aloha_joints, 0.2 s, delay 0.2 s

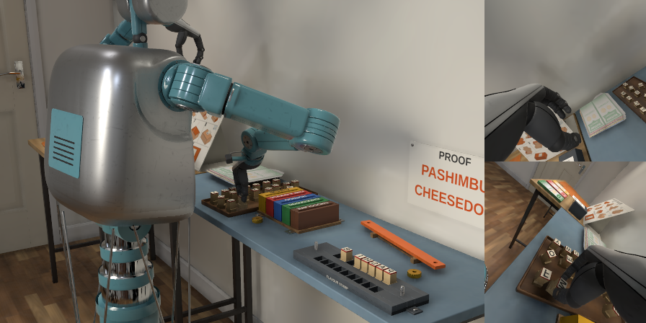R joints 74 41 -98 122 46 -46 23, 373 -45 48, 0 -1 -100, 36 93 0, 6, tips 15 31 124, 16 60 125, 6 44 69. L joints 108 58 -49 127 87 -112 63, 412 250 429, 0 0 -100, -100 0 0, 39, tips 15 -19 124, 24 -74 125, 6 -74 125. Torso joints 256. Base. Camera -729 -1403 589, 61 75 -24, 77 -64 -3
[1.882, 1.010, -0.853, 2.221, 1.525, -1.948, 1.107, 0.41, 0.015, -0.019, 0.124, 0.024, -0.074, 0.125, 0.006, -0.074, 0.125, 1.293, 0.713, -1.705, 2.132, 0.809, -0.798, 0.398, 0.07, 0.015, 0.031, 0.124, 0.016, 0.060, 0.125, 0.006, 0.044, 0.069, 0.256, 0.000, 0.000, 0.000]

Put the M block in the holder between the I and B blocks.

[1.881, 1.010, -0.854, 2.220, 1.524, -1.947, 1.106, 0.41, 0.015, -0.019, 0.124, 0.024, -0.073, 0.126, 0.006, -0.074, 0.125, 1.398, 0.719, -1.674, 2.099, 0.992, -0.804, 0.308, 0.00, 0.017, 0.049, 0.118, 0.018, 0.042, 0.118, 0.006, 0.044, 0.066, 0.256, 0.000, 0.000, 0.000]
